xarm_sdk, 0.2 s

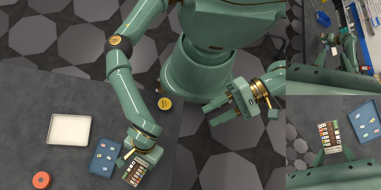R 725 -240 862, 20 1 -98, -41 -91 -9, 54. L 606 -69 1041, 50 -79 -36, -36 -56 74, 45. Camera 879 -215 1747, -40 -6 -92, -15 99 0
right.set_servo_cartesian([725.4, -240.4, 862.1, -174.7, -10.5, -25.3])
right.set_gripper_position(418)
left.set_servo_cartesian([606.5, -69.2, 1041.5, 115.6, -34.4, 17.2])
left.set_gripper_position(348)

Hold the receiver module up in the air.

right.set_servo_cartesian([713.4, -226.2, 904.1, -162.2, -6.4, -40.6])
right.set_gripper_position(332)
left.set_servo_cartesian([642.4, -119.0, 1018.4, 115.4, -34.6, 17.5])
